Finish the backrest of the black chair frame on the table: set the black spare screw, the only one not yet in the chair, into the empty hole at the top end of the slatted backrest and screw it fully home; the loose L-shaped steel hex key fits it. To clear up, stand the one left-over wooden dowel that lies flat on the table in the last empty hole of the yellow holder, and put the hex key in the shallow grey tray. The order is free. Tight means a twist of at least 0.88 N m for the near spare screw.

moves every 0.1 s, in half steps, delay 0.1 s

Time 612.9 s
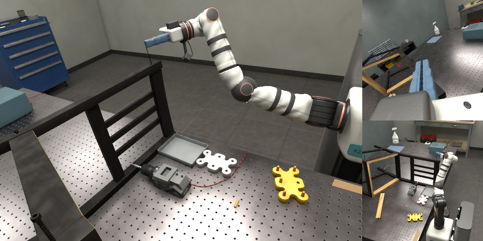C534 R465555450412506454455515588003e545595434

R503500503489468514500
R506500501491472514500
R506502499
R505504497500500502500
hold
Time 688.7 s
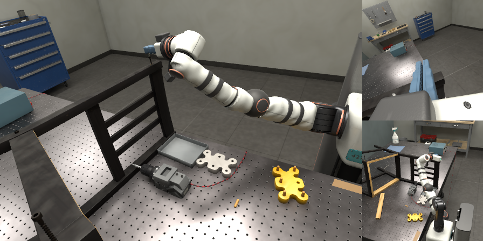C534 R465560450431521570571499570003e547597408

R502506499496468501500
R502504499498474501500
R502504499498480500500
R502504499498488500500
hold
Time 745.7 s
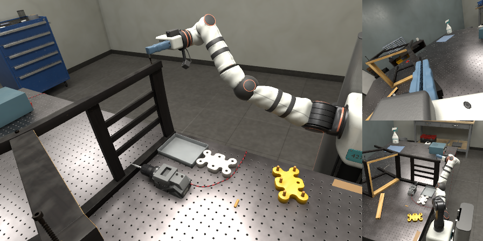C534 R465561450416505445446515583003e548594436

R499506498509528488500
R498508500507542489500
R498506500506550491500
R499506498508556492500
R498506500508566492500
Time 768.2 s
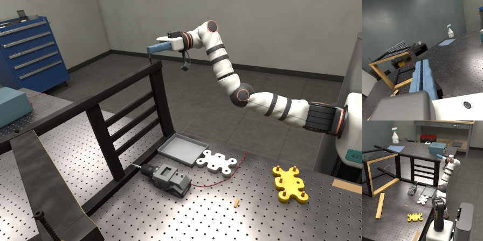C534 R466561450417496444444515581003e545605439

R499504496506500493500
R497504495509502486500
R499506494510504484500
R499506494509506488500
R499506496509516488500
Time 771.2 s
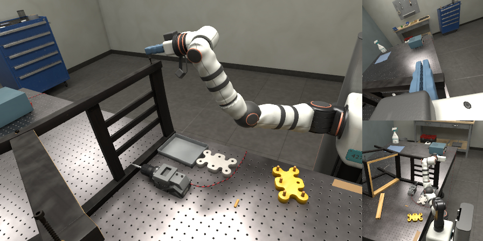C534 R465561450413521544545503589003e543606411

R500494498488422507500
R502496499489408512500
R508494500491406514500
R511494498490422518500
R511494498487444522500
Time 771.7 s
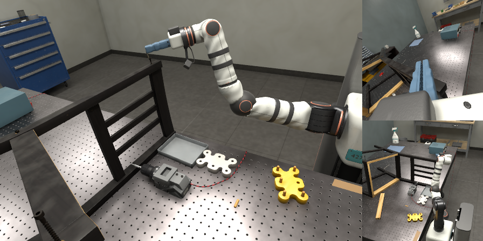C534 R464560450403515479481512597003e543603427

R506498499484456523500
R506500501485460521500
R507500506485464519500
R508502502489480512500
R507504497497498505500
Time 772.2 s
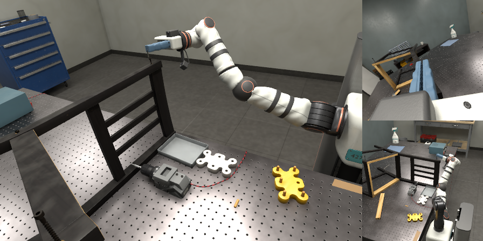C534 R465559451421492439438516577003e548597439

hold
R503502495
hold
hold
R500504498500502500500
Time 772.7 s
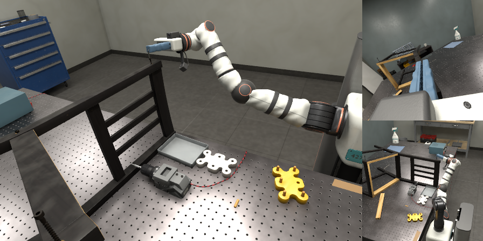C534 R466560451422489438437515576003e546602440

R501506496500504498500
R505504497502506499500
R505504497502506499500
R507504497503504497500
R504504499503504497500
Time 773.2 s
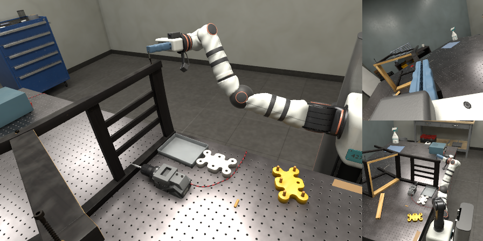C534 R466560451419490442441515579003e545609442

R501506496506504493500
R501502496506502493500
R503500497503502495500
hold
hold
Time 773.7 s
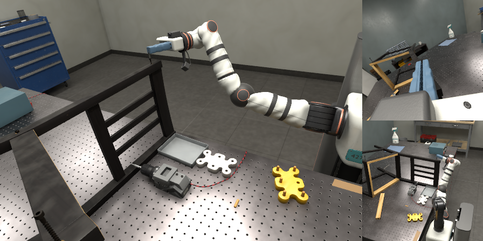C534 R466561451417496444444515581003e545605439

R499504496506500493500
R499504496509500486500
R499506494509502486500
R499506494509506488500
R499506496509518488500
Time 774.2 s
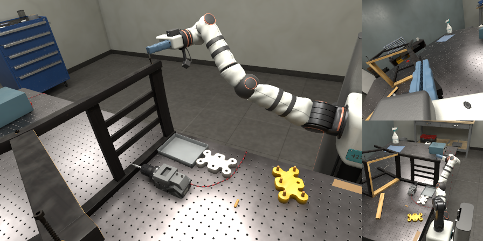C534 R466561450417504444445515582003e548595436

R499506498509530488500
R499506498507542489500
R499506498506550491500
R499506496508554492500
R499506498508566492500
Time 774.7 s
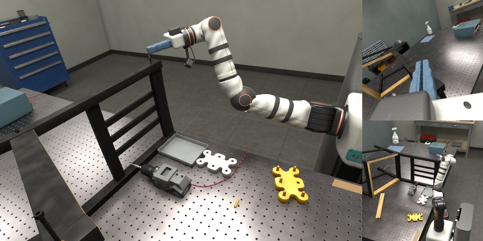C534 R465561450405514474475513596003e543606430

R498506500509580490500
R498508501511586488500
R498508500509584488500
R500508500509574490500
R500508500506562491500
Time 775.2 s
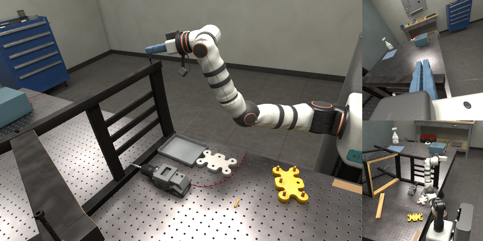C534 R465561450415520549550504586003e543606409

R500508500504554491500
R500506498503534495500
hold
R500506498496492499500
R502506499496474501500
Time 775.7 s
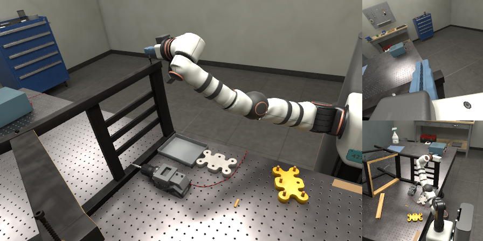C534 R465561451433521571573499569003e546599408

R502506499496466501500
R502506499496468501500
R501504496496474501500
R501504496498478500500
R501504496498486500500
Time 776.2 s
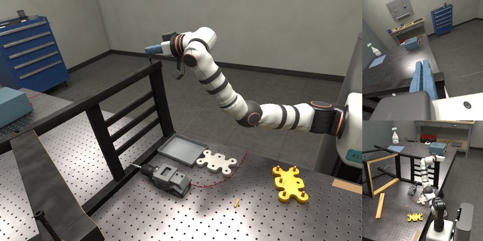C534 R465561450415521548550503587003e543607410

hold
hold
hold
R501502496500500498519
hold
hold
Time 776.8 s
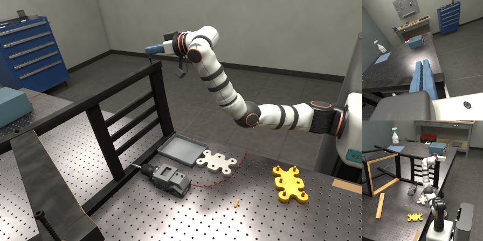C534 R465561450413520545547503588008e543607411

hold
hold
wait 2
R500500498
R501498496
R501498496
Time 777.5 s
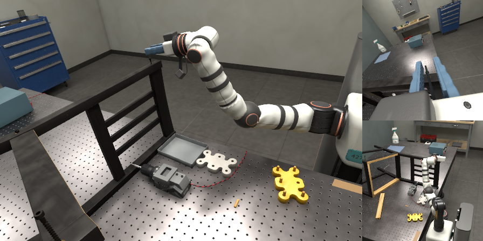C534 R464562450413521545547503588025e543607410

hold
hold
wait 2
R504498501
R503498503
hold
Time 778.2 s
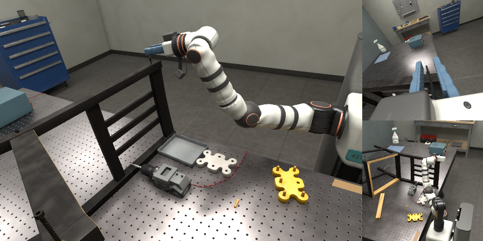C534 R464561450413521545547503588025e543607410

hold
hold
R500502500503500507500
R500502500506500512500
R500506502506500512500
R502504500506500510488
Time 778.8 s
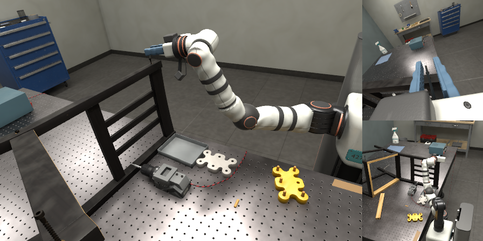C534 R464562450412515545546504588025e541613413

R503502503504500507500
R503500503
hold
hold
R502498499500500500487
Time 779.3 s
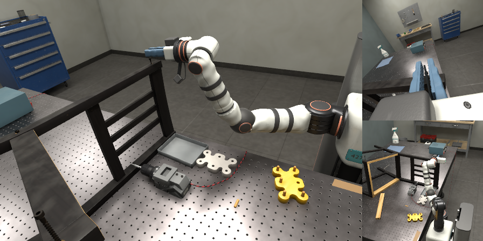C534 R464563451412510546546503589013e540617416

hold
hold
hold
hold
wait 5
R500500498497500497500
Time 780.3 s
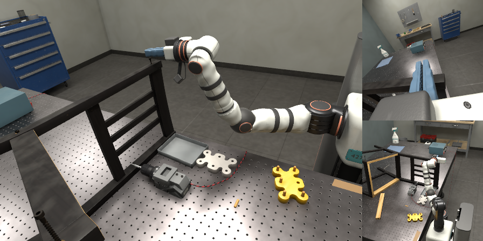C534 R464563451412510546546503589003e541617416

R500502498496500493500
R498502500494500488500
R499502498493498486500
R499500498494498490500
hold
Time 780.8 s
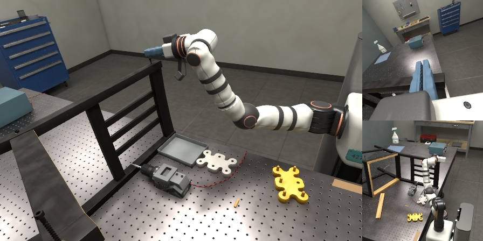C534 R464563451413521545546504589003e542608412

hold
R501494496500498502500
R500488498500490502500
R499490498495456505500
R497494495490422508500
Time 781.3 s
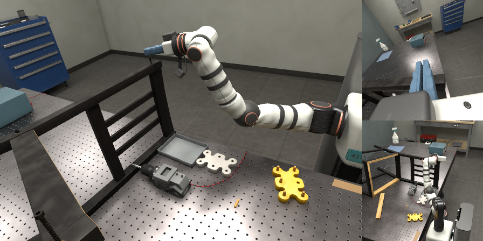C534 R463562450410521537539505592003e543607412

R503494497489408512500
R509494496489406514500
R512494494490424516500
R512492494490450516500
R507496496491468514500
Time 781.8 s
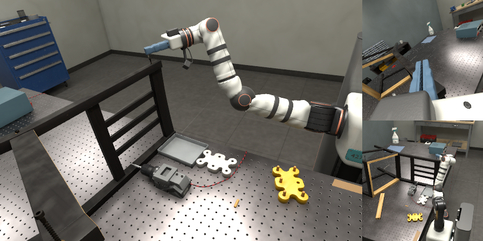C534 R463561450408510463464514592003e543604431

R505498497491472514500
R504498501491472512500
R503500503491474512500
R506498499491476510500
R505502497494488507500
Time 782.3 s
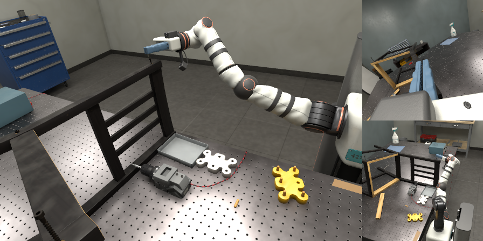C534 R464561450422494437437516576003e550594441

R507502496500500502500
R504504493502504500500
hold
R505500497
hold
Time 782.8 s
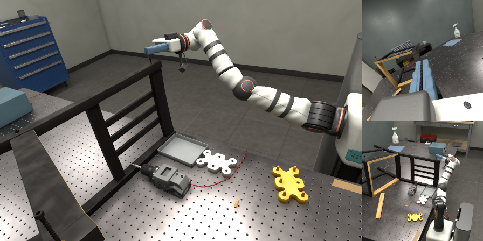C534 R464561449422492438437515576003e547599439

hold
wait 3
R505500497
hold
hold
hold
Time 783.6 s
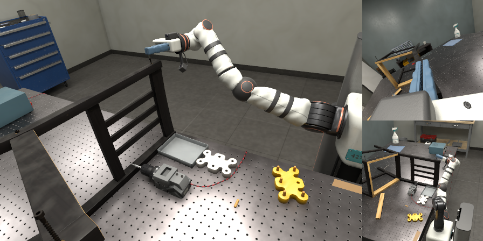C534 R465561450422492438437515577003e547600439

R501504496500502498500
R503506497502504499500
R505504497502504500500
R507502497502504499500
R506502499503504497500
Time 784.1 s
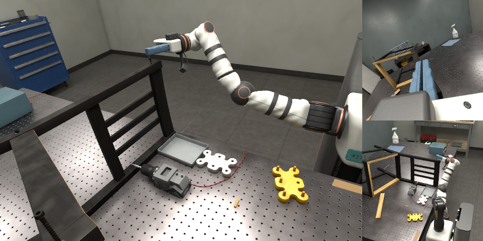C534 R465562449420493440440515578003e546604440

R504504499503504497500
R503504497503504495500
R503502497506504493500
hold
R503500497
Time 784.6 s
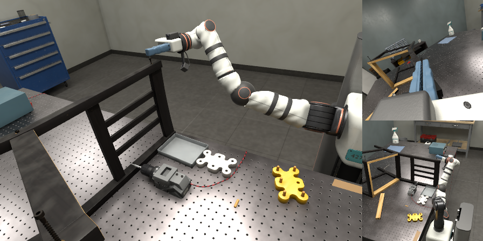C534 R465562449418499443444515581003e545603438

hold
hold
R501502496503502497500
R501504496506502493500
R499506496507504489500
R499506496507506487500
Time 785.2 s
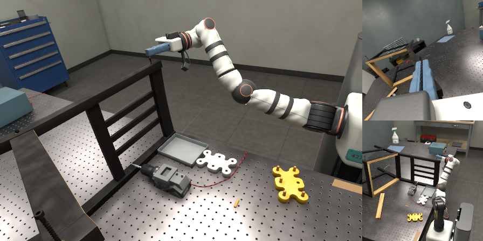C534 R465563449417503444445515582003e547598436

R499506496507516487500
R499506498507528489500
R498506500508542492500
R498506500508548492500
R498504500508552492500
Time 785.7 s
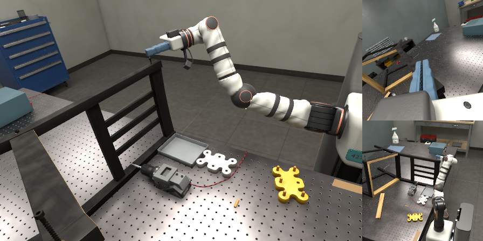C534 R464563450406514468470513594003e543608431

R498506500508566492500
R498506501510580492500
R497506503510584492500
R499508504509584490500
R501506504508576492500
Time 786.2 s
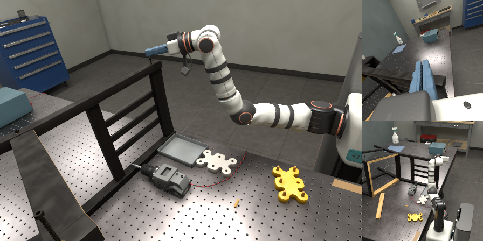C534 R464563451406520526528507596003e541611418

R501506502508566494500
R501506502506556493500
R502504499505536495500
R500504498502512499500
R500504498498488501500
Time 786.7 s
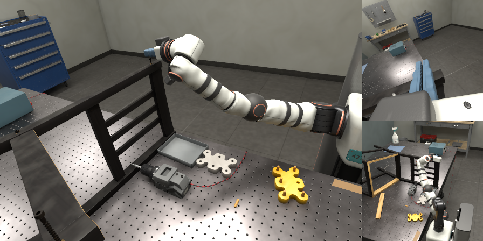C534 R464563452434521572574498567003e546599408

R501504496497472503500
R501504496497466503500
R501504496497470503500
R501504496498474501500
R501502496498478500500
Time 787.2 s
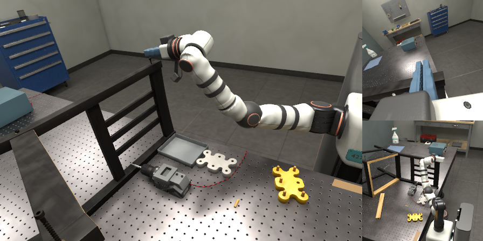C534 R464563451417520552554502584003e542608411

R501502496498486500500
hold
hold
R501496496498498500500
R501490496498488500500
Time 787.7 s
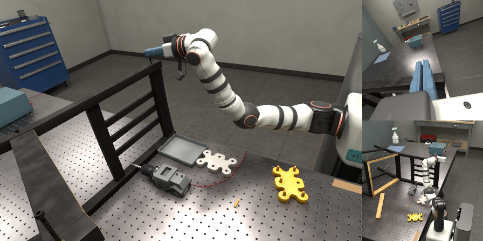C534 R464563451413521545547503588003e542608412

R499490496493456504500
R499494494488422507500
R503494497489406512500
R507494496490406516500
R510494494490424516500
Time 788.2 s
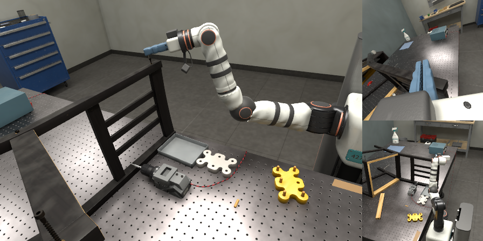C534 R463562450402518497499511599003e542608424

R510494494490448516500
R507494496490464516500
R504498499489470514500
R506500501489470514500
R506500501489470514500
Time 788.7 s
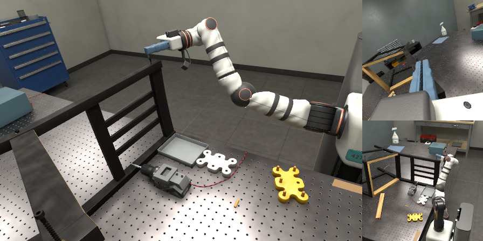C534 R464561449414501448449515585003e545602436

R504500499492482508500
R507502496499496504500
hold
R503502495
hold
